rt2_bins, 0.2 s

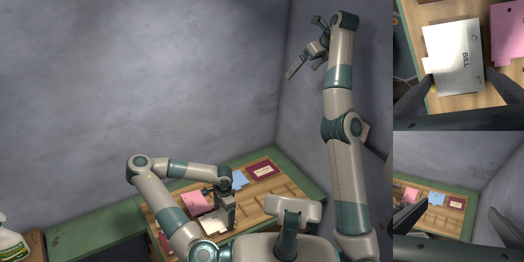R 671 -111 650, 39 34 -86, 59 -80 -4, 128. L 452 185 38, 0 0 -100, 87 49 0, 119. Base. Camera -530 170 1289, 79 9 -61, 8 -100 -5

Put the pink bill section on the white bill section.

0 128 128 128 128 128 128 0 129 129 145 128 128 130 19 128 128 128
